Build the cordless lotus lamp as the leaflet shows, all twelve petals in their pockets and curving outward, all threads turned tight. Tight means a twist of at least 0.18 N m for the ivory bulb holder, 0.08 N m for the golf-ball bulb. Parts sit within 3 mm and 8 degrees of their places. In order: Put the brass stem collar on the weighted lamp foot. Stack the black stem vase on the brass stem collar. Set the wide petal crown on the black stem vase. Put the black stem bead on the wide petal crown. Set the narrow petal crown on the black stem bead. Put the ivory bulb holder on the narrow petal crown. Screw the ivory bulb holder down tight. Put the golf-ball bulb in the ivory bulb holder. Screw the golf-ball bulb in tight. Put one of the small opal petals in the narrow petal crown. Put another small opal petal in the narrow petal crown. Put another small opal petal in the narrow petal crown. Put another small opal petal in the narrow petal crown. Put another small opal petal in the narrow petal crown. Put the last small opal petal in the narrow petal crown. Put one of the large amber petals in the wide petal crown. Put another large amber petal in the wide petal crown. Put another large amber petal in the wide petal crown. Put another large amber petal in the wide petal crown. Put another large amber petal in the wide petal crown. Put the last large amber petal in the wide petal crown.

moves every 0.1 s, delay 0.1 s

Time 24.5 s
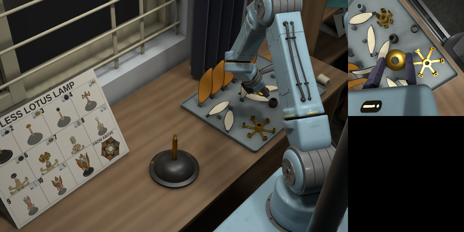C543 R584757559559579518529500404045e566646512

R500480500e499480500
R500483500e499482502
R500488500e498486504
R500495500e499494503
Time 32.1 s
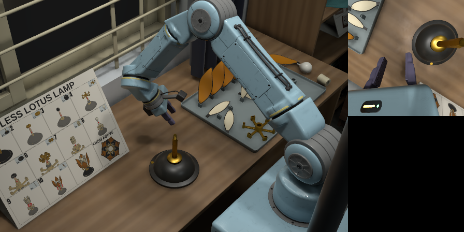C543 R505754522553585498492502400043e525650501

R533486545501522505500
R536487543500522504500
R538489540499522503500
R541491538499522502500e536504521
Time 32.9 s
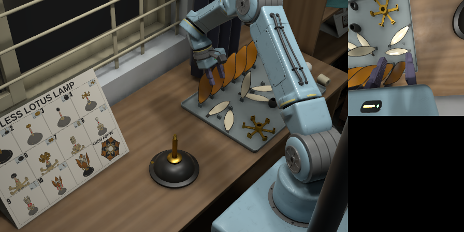C543 R540745559532588466430498428043e556650520

R549507527497522499500
R552511524496522498500
R552516521495522497500
R550521518494521497500
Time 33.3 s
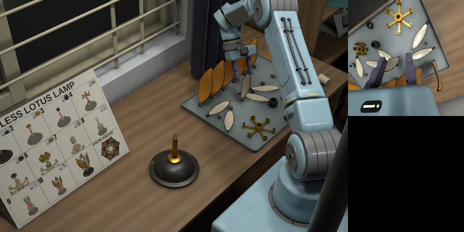C543 R563749570521585452410497456043e569659528

R549525515494520497500
R546529512495518496500
R540532508496514497500
R528530505497508498500
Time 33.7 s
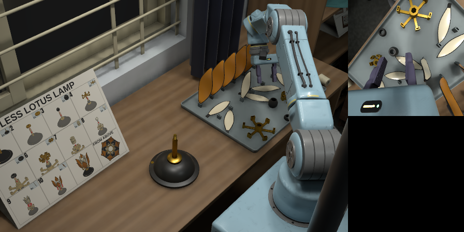C543 R583761577509580441401499484043e581677536

R519527502
R509520501
R503514500
R500507500
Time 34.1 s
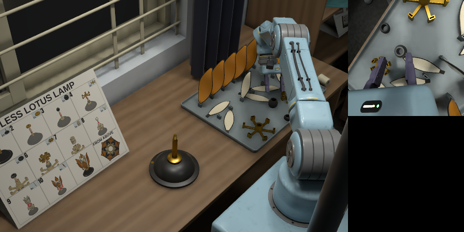C543 R590771577507578438401500488043e586690538

hold
hold
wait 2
R500503499
R500507496
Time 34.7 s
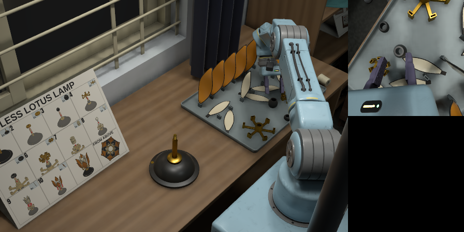C543 R590772577507579439401500488043e586691538

R500512493
R500515492e506502500
R500515493
R501512494
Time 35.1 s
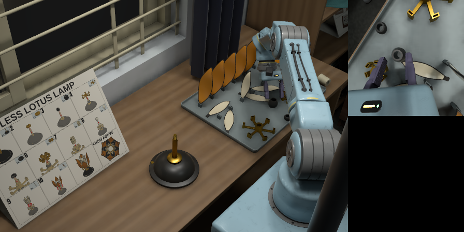C543 R590777575507579439401500488043e587692538

R500508495
R500505497
hold
hold
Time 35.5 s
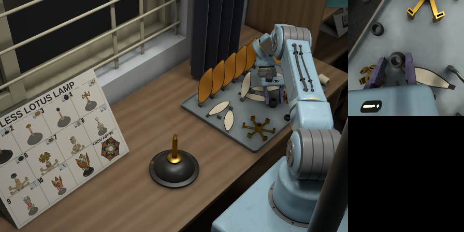C543 R590781573507579439401500488043e588693538

R500500500500500500495
hold
hold
R501500501
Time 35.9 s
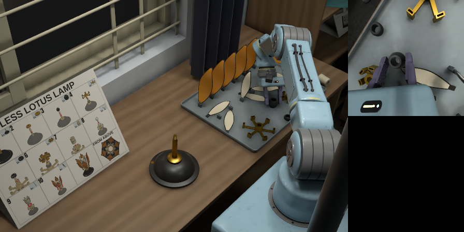C543 R590781573507579439401500488038e588693538

R501500501500500500462
hold
hold
hold
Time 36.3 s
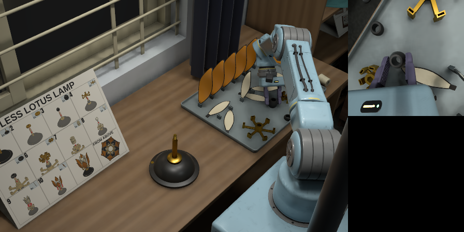C543 R591781573507579439401500488034e588693538

hold
hold
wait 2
R501492500
R500483498
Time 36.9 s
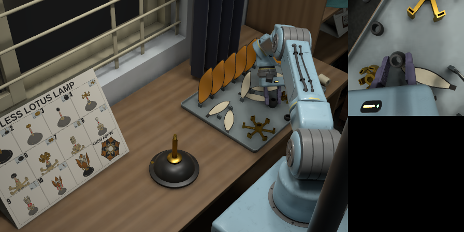C543 R591781573507578438401500488034e588693538

R498475492
R495471485
R491473473
R486478462
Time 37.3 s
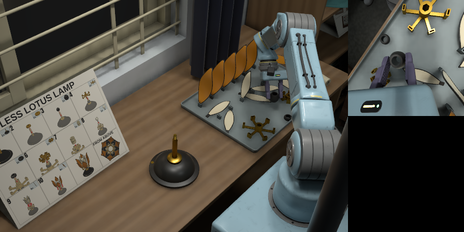C543 R589770568507579439401500488034e589680537

R479481454
R473481450
R468482450
R465483451
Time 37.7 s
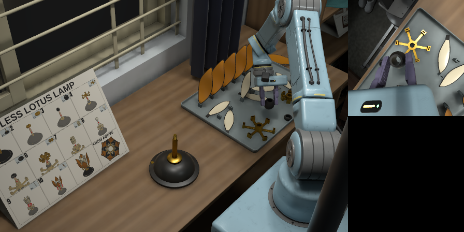C543 R579761547507579439401500489034e586659530

R461485454
R457486457500500501500e482475484
R453486459e480479484
R451486463
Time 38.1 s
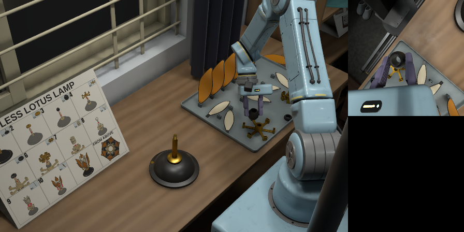C543 R562755527507579439401500489034e578645522

R448486467
R446487470
R443487474
R443488479
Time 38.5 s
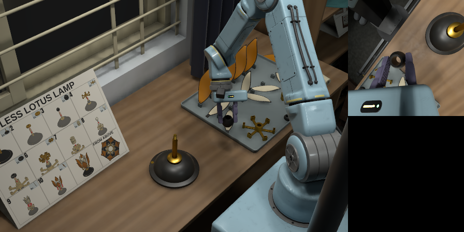C543 R539749512507579439401500489034e565638515

R441487482
R441487484499500501500
R447489489
R455491493
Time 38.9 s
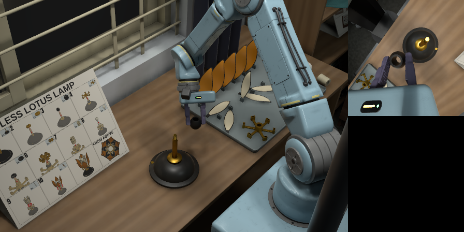C543 R513743505506579438401499488034e552637509

R468493497e487505498
R480496499
R490498500
hold
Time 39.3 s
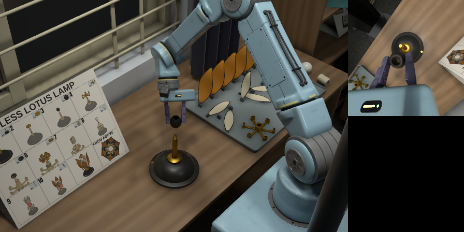C543 R501741503506578438401499489034e545640507

hold
R500500500
hold
hold
hold
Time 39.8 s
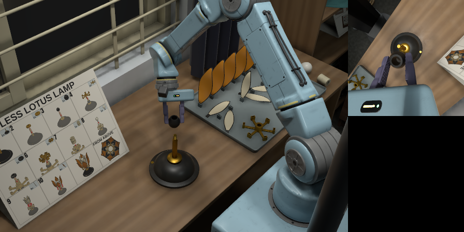C543 R500741503506579438401499489034e544640507

R501500497
R501501492
R501502486499500500500
R501503483
R501505486499500500500
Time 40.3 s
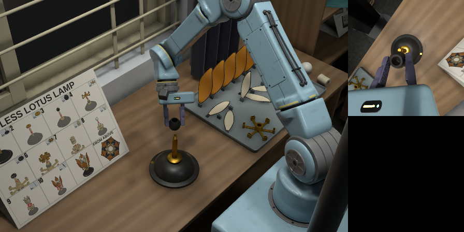C543 R501741500506578438401499489034e544639506

R501507491
R500511496
R500514499
R500516500
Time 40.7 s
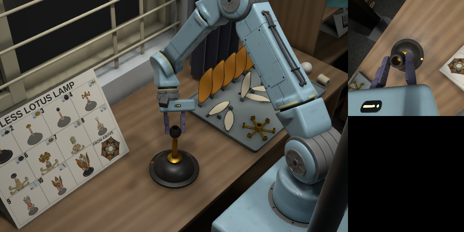C543 R501744495506578437401499489034e543640507

R500517500
R500519500
R500523500
R500526500
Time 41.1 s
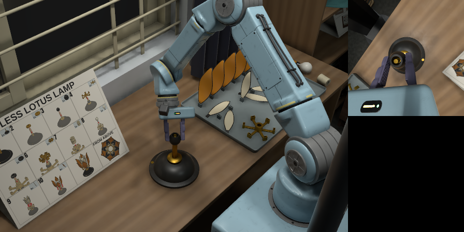C543 R501752495506578437401499489034e540645509

R500527500
R500524500
R500519500
R500512500
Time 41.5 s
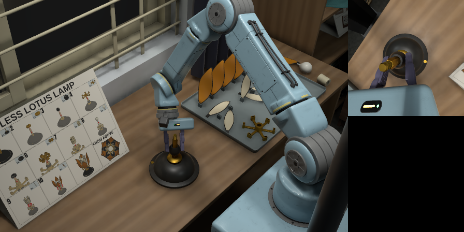C543 R501764495506578437401499489034e537654513

R500506499
R500502499
hold
hold
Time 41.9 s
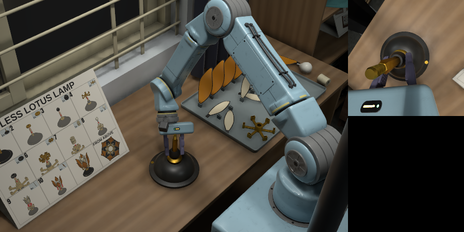C543 R501767495506578437401499489034e536656514

R499502499500500501510
hold
R498502499
R497502499
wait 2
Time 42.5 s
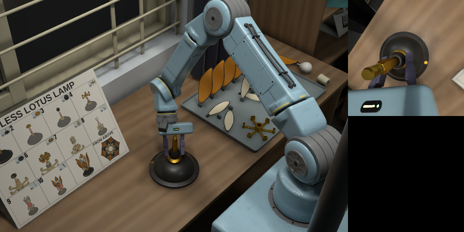C543 R500767495506578437401499489042e535657514

hold
hold
hold
hold
R499496507
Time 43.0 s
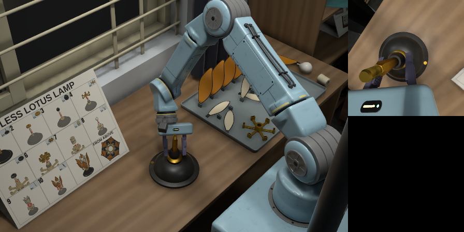C543 R500767495506578437401498489044e536657514

R499491516
R498486525
R499483531500500500493
R510486531502498501500
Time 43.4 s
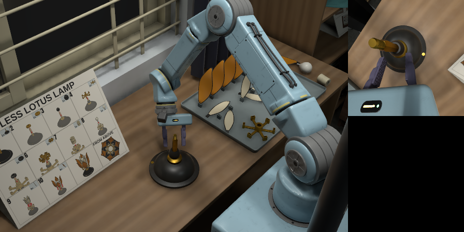C543 R499763503506578437401498489044e537656514

R524491530504496503500
R540496528509492507500e531483506
R552499527514489509500e538476503
R559500525515486509500
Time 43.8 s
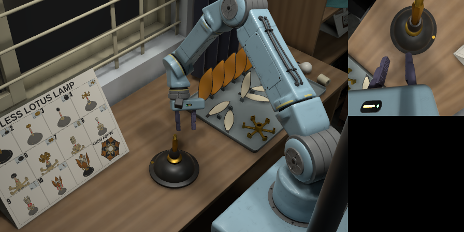C543 R513759517505584446403492479037e546651516

R558501522515485508500
R559502521516485508500
R561502521516485507500
R561503521516485505500
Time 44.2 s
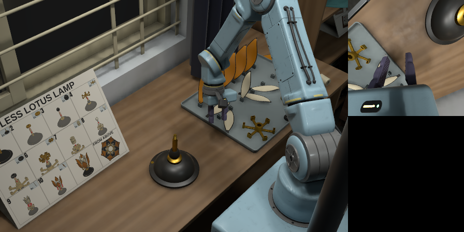C543 R539760527503595468411488455037e563641516

R559505521516484504500
R558507520516484504500
R555510519515486503500
R541514515510491501500
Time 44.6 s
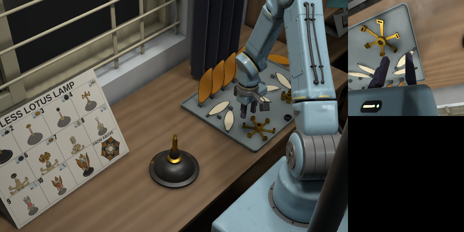C543 R565762536501600492425495434037e578635515

R528519510505495500500
R514518506502498500500
R504514502501500500500
R500508500
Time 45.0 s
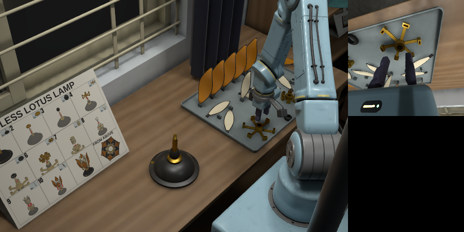C543 R576770540500600499431500428037e584640518

hold
hold
hold
hold
R500504500
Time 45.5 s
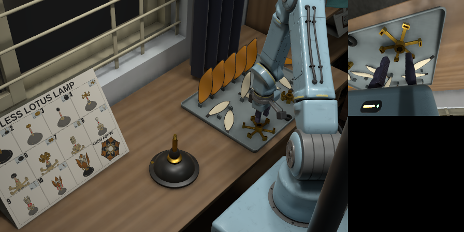C543 R576771540500600500430500428037e583641520

R500509500
R500515500
R500518501
R500517501
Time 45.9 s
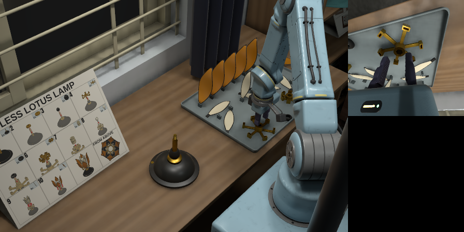C543 R576775540500600500430500428037e582645522

R500514501
R500510500
R500506500
hold
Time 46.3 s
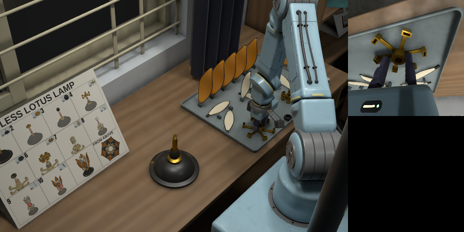C543 R576781540500600500430500428037e580650525

hold
R500499500500500500495
hold
R501500500
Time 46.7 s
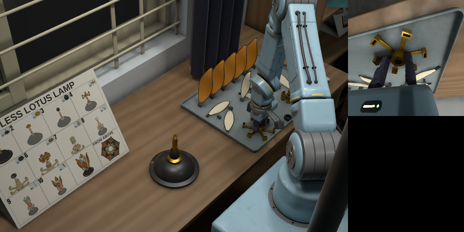C543 R576782540500600500430500428034e580651525

hold
hold
R500500500500500500468
R500500501
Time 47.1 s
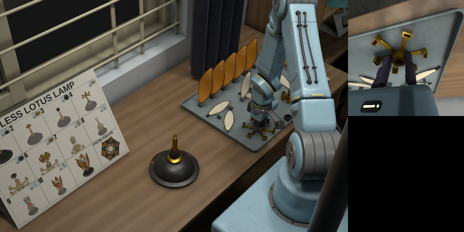C543 R576782540500600500430500428030e580651525

hold
hold
hold
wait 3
R500493500
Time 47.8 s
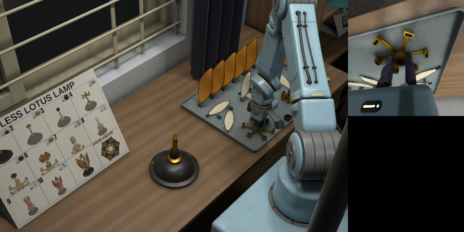C543 R576782540500600500430500428025e580651525

R500485500
R497476498
R491469494500499500500
R480465488500497500500
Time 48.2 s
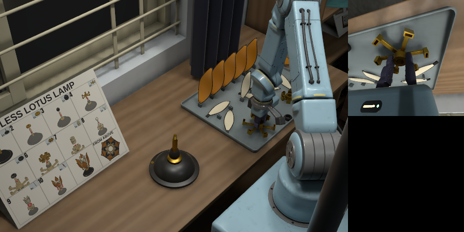C543 R576776540500600500430500428025e581645522

R469465482500494500500
R462465478500492500500
R461467476500491500500
R458467475500491500500
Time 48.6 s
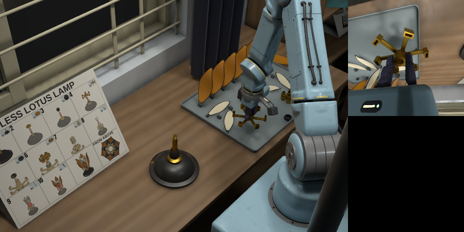C543 R563760533500600500436500423025e575632511

R458469475500491500500
R457470475499490500500
R457472475499490500500e489483474
R455475474500491500500e487487476
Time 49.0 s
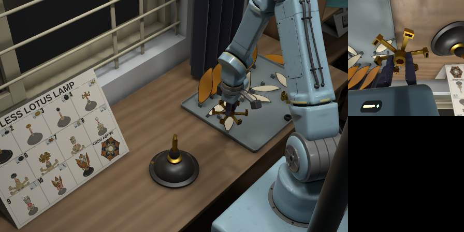C543 R545747522500600500448500415025e567621497

R453478472500491501500
R453484472500491501500
R453489473500491500500
R452496473500491500500
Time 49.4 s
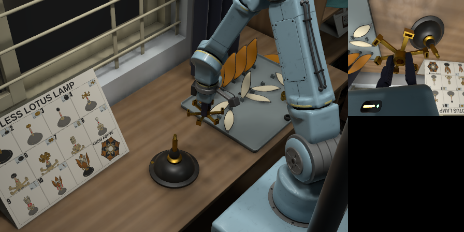C543 R525737509500600500461500408025e560616487

R455503474500492500500
R464509479500495500500
R472511483500497501500
R482509489500498501500
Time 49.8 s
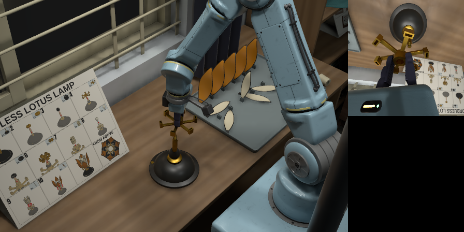C543 R505738498500600500471500404025e547619483

R489506494
R495503497
hold
hold
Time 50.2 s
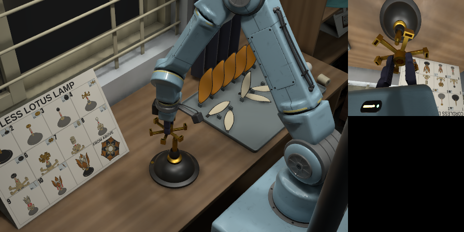C543 R500741495500600500473500404025e542621483

hold
hold
R503500500
R507500500
R510501499
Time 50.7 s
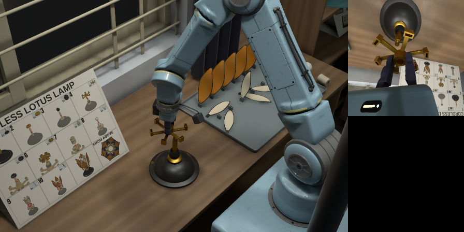C543 R500741495500600500473500404025e542621483

R511502499
R509505499
R505508499500500499500
R502511500
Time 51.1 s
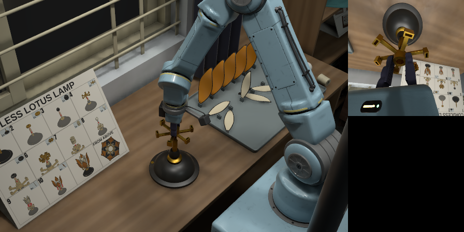C543 R505743494500600500473500404025e543620483

R500513500
R500515500
R500516500
R500518500
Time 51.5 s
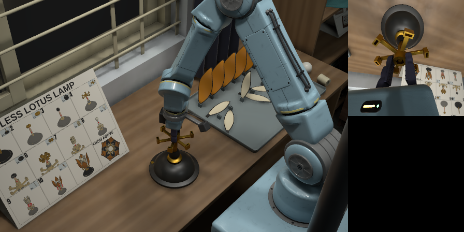C543 R505749494500600500473500404025e539624485

R500520500
R500519500
R500515500
R500509499
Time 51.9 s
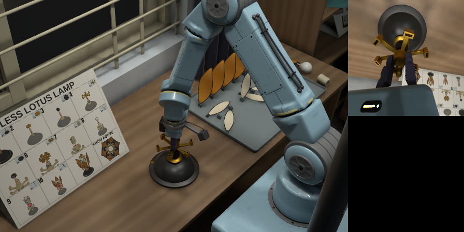C543 R505758494500600500473500404025e532630486

R500503500
hold
R500500500
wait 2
R500500499500500500510
